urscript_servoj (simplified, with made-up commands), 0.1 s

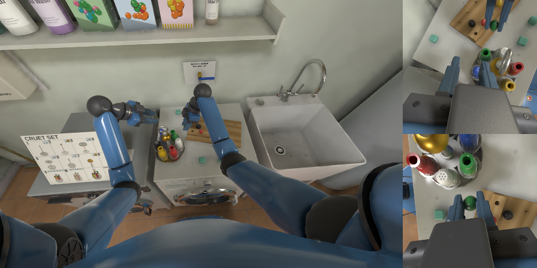R joints -17 35 80 25 -110 -73, 584 36 187, -6 40 -91, 98 17 1, 23. L joints 12 23 112 43 -111 -66, 577 178 277, 36 -57 -73, -93 -28 -24, 34. Torso joints 749. Base. Camera 101 -6 813, 56 -5 -83, -8 -100 0
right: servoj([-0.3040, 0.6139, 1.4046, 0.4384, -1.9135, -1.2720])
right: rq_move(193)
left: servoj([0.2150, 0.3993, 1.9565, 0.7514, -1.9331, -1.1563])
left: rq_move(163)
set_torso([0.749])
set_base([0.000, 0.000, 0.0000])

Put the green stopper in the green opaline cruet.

right: servoj([-0.3768, 0.7133, 1.2767, 0.4538, -1.9512, -1.4132])
right: rq_move(254)
set_base([0.000, 0.000, 0.0001])
